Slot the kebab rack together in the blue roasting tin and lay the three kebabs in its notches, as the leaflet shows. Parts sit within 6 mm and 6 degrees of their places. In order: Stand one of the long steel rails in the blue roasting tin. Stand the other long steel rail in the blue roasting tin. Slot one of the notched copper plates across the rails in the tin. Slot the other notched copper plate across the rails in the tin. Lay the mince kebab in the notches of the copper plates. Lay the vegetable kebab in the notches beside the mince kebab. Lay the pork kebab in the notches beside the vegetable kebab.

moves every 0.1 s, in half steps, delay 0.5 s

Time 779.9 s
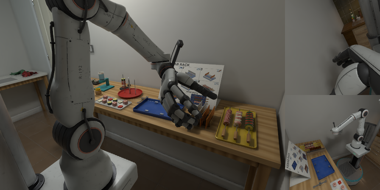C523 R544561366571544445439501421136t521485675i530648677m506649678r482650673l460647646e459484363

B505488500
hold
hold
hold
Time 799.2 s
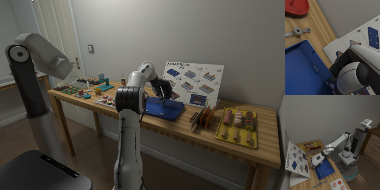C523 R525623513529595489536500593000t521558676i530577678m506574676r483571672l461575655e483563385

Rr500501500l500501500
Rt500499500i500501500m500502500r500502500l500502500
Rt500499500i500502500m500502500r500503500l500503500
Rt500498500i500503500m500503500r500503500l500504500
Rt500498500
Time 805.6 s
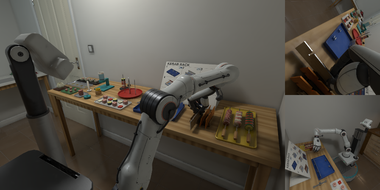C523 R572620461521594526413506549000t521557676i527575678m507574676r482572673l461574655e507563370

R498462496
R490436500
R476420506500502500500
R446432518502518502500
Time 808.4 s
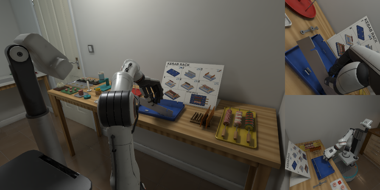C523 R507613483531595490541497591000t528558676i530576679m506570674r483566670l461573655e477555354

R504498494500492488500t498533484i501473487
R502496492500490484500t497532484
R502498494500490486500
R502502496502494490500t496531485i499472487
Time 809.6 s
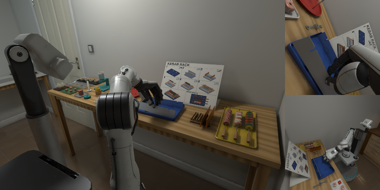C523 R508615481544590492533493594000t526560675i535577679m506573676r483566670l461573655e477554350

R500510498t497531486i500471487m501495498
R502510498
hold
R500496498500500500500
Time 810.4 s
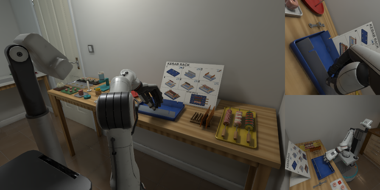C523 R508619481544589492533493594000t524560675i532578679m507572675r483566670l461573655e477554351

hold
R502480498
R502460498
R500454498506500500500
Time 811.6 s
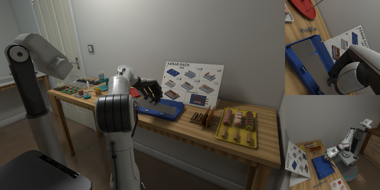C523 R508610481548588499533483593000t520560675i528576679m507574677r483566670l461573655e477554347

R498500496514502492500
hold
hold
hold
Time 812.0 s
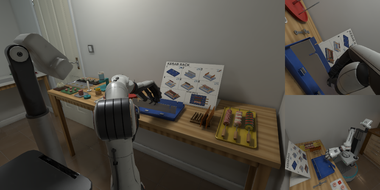C523 R508610481555583510533467589000t519560675i528576678m507574677r483566670l461573655e478555341

Rt503529487m500491496
hold
R502496498
R504496498
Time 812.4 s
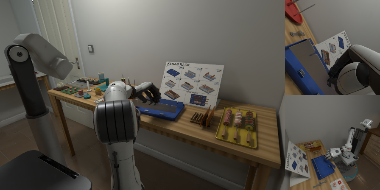C523 R507610481560578518531456584000t519560675i528576678m506574677r483566670l461573655e479555338

hold
hold
hold
R500500500500504498500
R498504502500510494500
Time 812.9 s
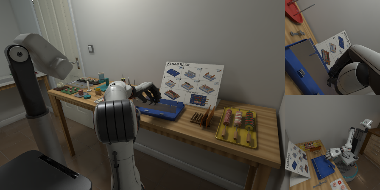C523 R508610481560578517532457584000t519560675i528576678m506574677r483566670l461573655e479555338

R496508504498516494500
R496508506496518494500
R498506504496518492500
R496506504496516492500
R498506502498514494500
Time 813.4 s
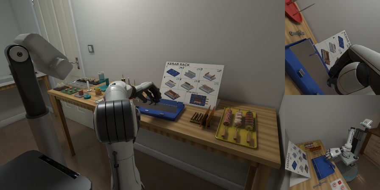C523 R508610481560578517532457584000t519560675i528576678m506574677r483566670l461573655e479555339

R500508502498508498500t504529487i499471486
R500510500498504498500
R500510498
R500508498
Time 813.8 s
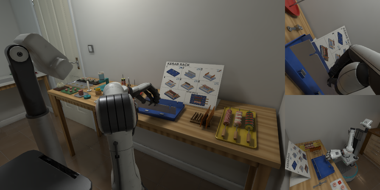C523 R508612481566575507541457580000t519560675i528576678m506574677r483566670l461573655e477554348

R502506498t504529487m501490494
R502510498
R500514498
R500496498
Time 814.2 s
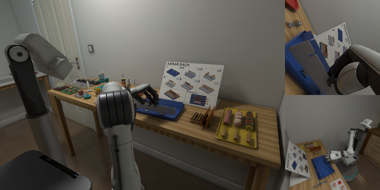C523 R507614482568573501545457578000t520560675i530575678m506574677r483566670l461573655e476555355

Rt506527488m501489494
hold
R502498498
Rt507528488m501488494
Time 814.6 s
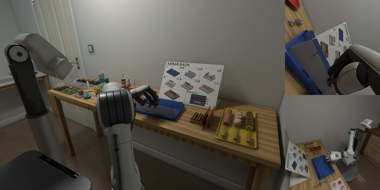C523 R507616482569573501545456578000t519560675i531574678m506575677r483566670l461573655e475555355

hold
R500496498
R500486498
R502476498t508528488
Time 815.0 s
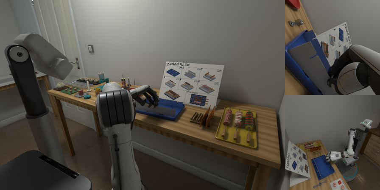C523 R507616482569573501545457578000t518560675i531574678m506575677r483566670l461573655e475555355

R502472498
R500474498
R500482498
Rt509528488m500488493
hold
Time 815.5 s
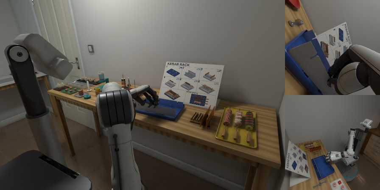C523 R507615482569573501545457578000t519560675i531574678m506575678r483566670l461573655e476555355

hold
R500500498504502498500
R498506498508508492500t510529488i496473486
R496510498508512488500
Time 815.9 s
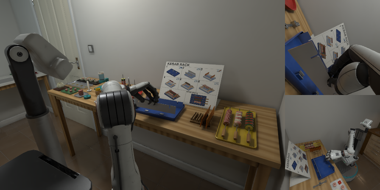C523 R507610482568573501545457578000t519560675i531574678m506575678r483566670l461573655e476555354

R496510498510514488500
R498508498508512490500
R500508498506508492500
R500508500504506494500t512529487
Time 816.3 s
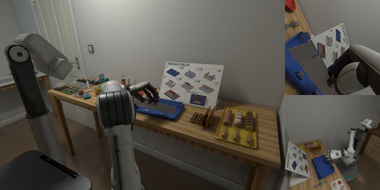C523 R507611482569572501545456577000t519560675i531574678m505575677r483566670l461573655e476555354

R500510498
R500510498
R502508496
R502508498
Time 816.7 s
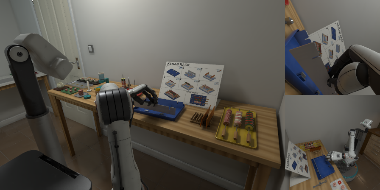C523 R507613481575566499548447570000t519560675i530573678m505575677r483566670l461573655e474555360

R500510498
R500510498
R502508498
R502508498t513529487
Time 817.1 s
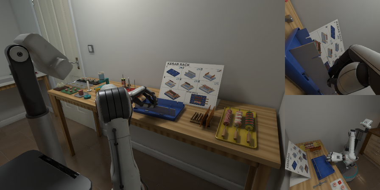C523 R507615481577564498548444567000t519560675i530574678m505575677r483566670l461573655e473556363

R502508498
R500506498
hold
R502496498
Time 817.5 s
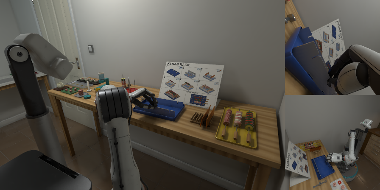C523 R507618481577564498548444567000t519560675i530574678m505575677r483566670l461573655e472556364

Rt514529488m501488493
hold
hold
hold
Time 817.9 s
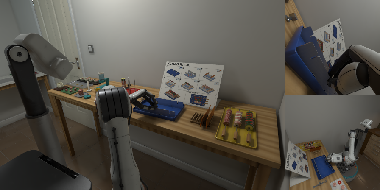C523 R507619481577564498548444567000t519560675i530574678m505575677r483566670l461573655e472556365

hold
R500498498t508517494i498484493m501493497
Rt501502500i500499500m500499500
Rt500499500i500501500m500501500r500501500l500501500
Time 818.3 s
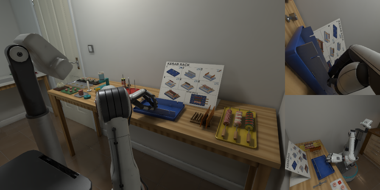C523 R507619481577564498548444567000t519559675i530574678m505574676r483566670l461573655e472556365

Rt500499500i500501500m500502500r500502500l500502500
R502500498t501498500i500501499m500503500r500503500l500503500
Rt501497500i500501499m500503500r500503500l500503500
Rt501496500i500503500m500504500r500504500l500504500
Ri500503500
Ri500503500r500504501l500503500
Rt501499500i500502500r499508501l500506500
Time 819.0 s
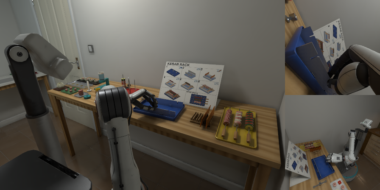C523 R507619481577564498548444567000t518557676i530577678m505576677r483567670l461575655e472556365

R502492498t502499501m501501501r499509502l500506500
R502476498t502499501i500501500m501502501r499507501
R508456496t501499501r500504501
R522436490t501499500
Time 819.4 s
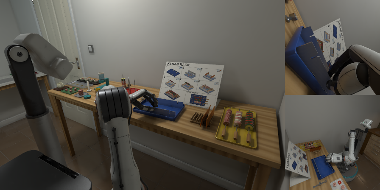C523 R507619481577564498548444567005t519553676i530580678m504580677r483572670l461579655e472556365

R548434482504508506500
R580452471508520520500
R604472465512532532500
R610484463518540538500
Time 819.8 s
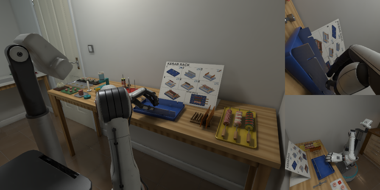C523 R507616481577564498548444567008t521552677i530581678m505581678r482581672l461585655e473556364

R606490463524544538500
R604492463528546538500
R602494463530546536500
R598494461534546534500
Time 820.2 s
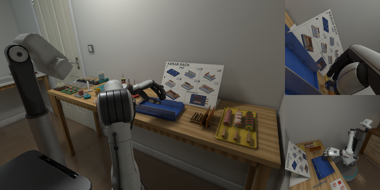C523 R520605476569572493561448560009t521551676i530582678m505582678r482582673l461585655e475555358

R596496459536548532500
R598496457540548528500
R598498457540546522500
R602498451540546520500
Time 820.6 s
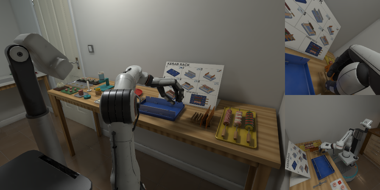C523 R541604469540591490589463526009t521551676i530582678m505582678r482582673l461585655e478555358

R602502451538542516500
R600508453534536510500
R582518461524524506500
R552528476510512500500
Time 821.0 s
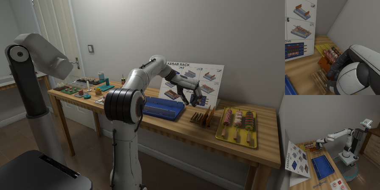C523 R561604461516598508598486484009t521551676i530582678m505582678r482582673l461585655e481555360

R524526490
R506514498
R500506498
hold
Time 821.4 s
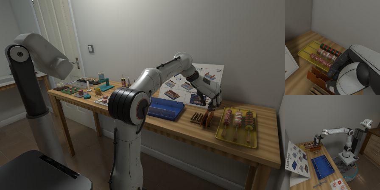C523 R582605453509594531590506456009t521551676i530582678m505582678r482582673l461585655e485555360

R500498498500500500500
hold
hold
R498500500
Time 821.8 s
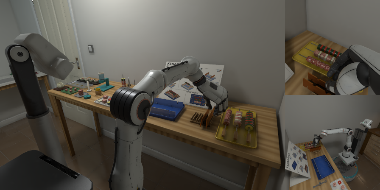C523 R587609451511594533588507453009t521551676i530582678m505582678r482582673l461585655e486556360

R498502500
R496512502498498500500
R496524504498496500500
R496532504
R498532502500498500500
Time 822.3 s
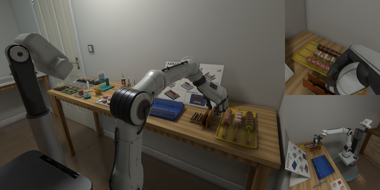C523 R588609451511594533588506453009t521551676i530582678m505582678r482582673l461585655e486556360

R500526498
R502524496
R502514498
R500504498
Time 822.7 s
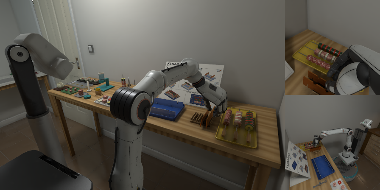C523 R587612452510594532589506455009t521551676i530582678m505582678r482582673l461585655e486556360

hold
hold
hold
R498498500t500501500i500499500m500499500r500499500l500497500
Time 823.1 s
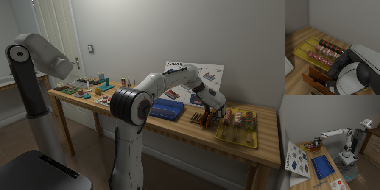C523 R587619452510594532589506455009t521551676i530582678m505582678r482582673l461585655e486556360

R496498500500500498500t500505500i500496500m500495500r500495500l500494500
R494498502498502498500i500496500l500494500
R494498502498502498500t500505500i500495500m500495500r500495500l500495500
Rt500502500i500497500m500495500r500495500
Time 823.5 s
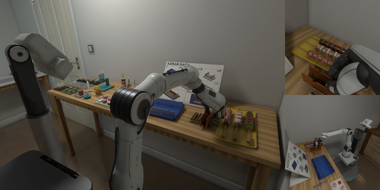C523 R587620452510594532589506455010t521551676i530582678m505582678r482582673l461585655e486556360

Rt501513495i499493497m500497498l501497500
Rt503528488i499486494m501495496
Rt505539482i498480491m501492495
Rt504536483r501495498
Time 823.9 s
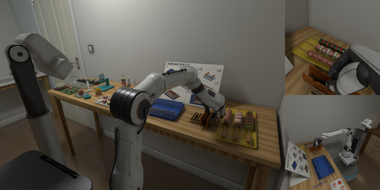C523 R587619452511594532589505455003t521554677i530579678m505578678r482578673l460580655e486556360

Ri498478490m501490495r501494497
hold
hold
hold
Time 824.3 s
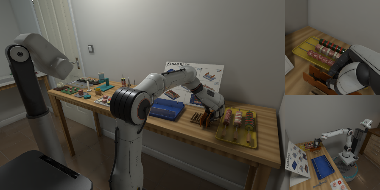C523 R586620452512594531589504454000t522558676i530578678m506576677r482574673l461576655e486556360

R498482500
R498462500
R496440500i501477490r500497499
R490426504
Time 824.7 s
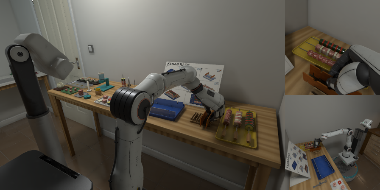C523 R586620452512594531589504454000t521559675i527578678m506576677r483573672l461576655e486556360

R472420516
R452428530500500498500
R432448544500502498500
R418472553498502498500
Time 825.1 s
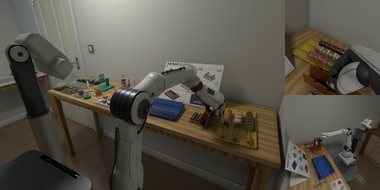C523 R586616453512594531589504454000t522559675i527578678m507575677r483572672l461576655e486556360

R414490557
R416498557500498500500
R414502557500496500500
R412504557
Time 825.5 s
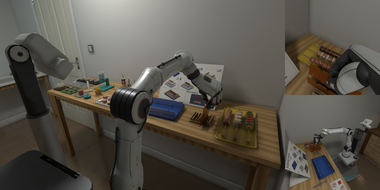C523 R580600456512594531589504454000t522559675i529578678m507575677r482572672l461576655e486556361

R412502559500496500500t502534484m500491496r501496498
R416500557
R414500555500498500500
R412500557500498498500
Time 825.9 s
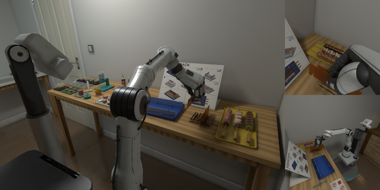C523 R563597468514594530588502453000t522559675i529578678m507575677r482572672l461575655e484556366

R414500557500498498500
R416502555500498500500
R414502557500496500500
R416500555
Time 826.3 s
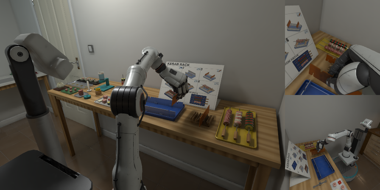C523 R544597481515594530589500455000t522559675i529578678m506575677r482572672l461575655e482558373

R416500555500498500500
R420502553500498498500
R424512550
R428520546
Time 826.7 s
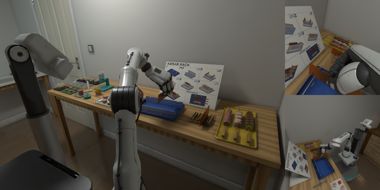C523 R524598493516594529589498455000t522559675i529578678m506575677r482572672l461575655e479562384

R454528530
R478530514
R496516502
hold
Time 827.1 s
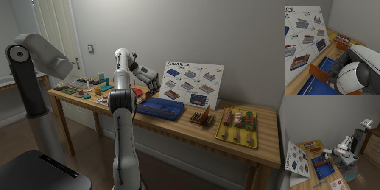C523 R508598504517594529590497456000t522559675i529578678m506575677r482572672l461575655e473570399

R502496496
hold
Rt501533485
R498500496498498498500
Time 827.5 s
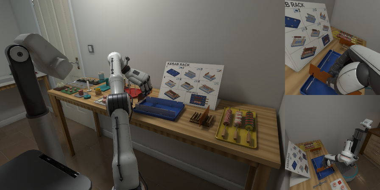C523 R495604513518594529590496456000t522559675i529578678m506575677r482572672l461575655e468577407

R496504494496496494500
R496506494494496494500
R496506496496496494500
R496508496496496496500
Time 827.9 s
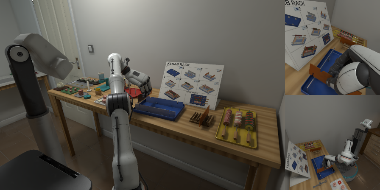C523 R495605513517594529590497457000t522559675i529578678m506575677r482572672l461575655e468577407

R496508496496498496500
R500508496
R502510496
R502508496
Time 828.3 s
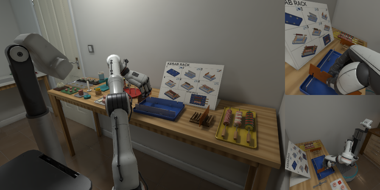C523 R494607513519594527591493459000t522559675i529578678m506575677r482572672l461575655e467577406

R500508498
R500508498
R502506496
R502506496i499476489
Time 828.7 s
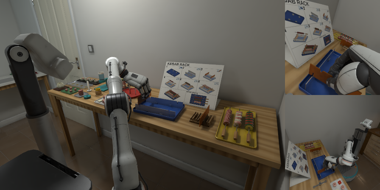C523 R494609513522594525591489461000t522559675i529578678m506575677r482572672l461575655e467577406

R500508496
R500508498
R500508498t499534484i496478490m500492496
R502508496
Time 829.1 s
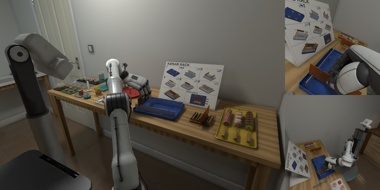C523 R494612513522594525591489461000t522559675i529578678m506575677r482572672l461575655e467576406

R502508496
R502512498
R502496498
R502494500
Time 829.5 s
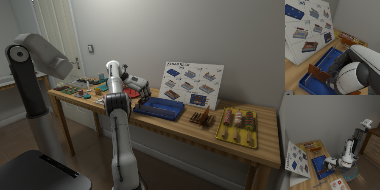C523 R494614513522594525591489461000t524559676i533577678m506575677r482572672l461575655e467576405

hold
hold
hold
hold
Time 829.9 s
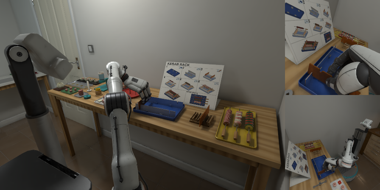C523 R494616512522594525591489460000t523559676i533577678m506575677r482572672l461575655e467575404

R502486498
R502474498
R502468498
R502466498
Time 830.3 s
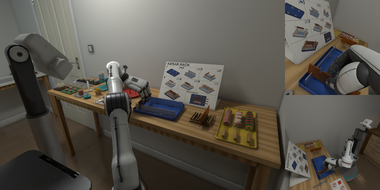C523 R494615512522594525591489461000t523559676i533577678m506575677r482572672l461575655e467575405

R500468498t498533484i495477489
R500474496
R500484496
hold
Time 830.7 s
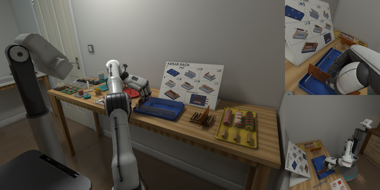C523 R494612512522594525591489461000t523559676i533577678m506575677r482572672l461575655e467576405

hold
hold
hold
hold
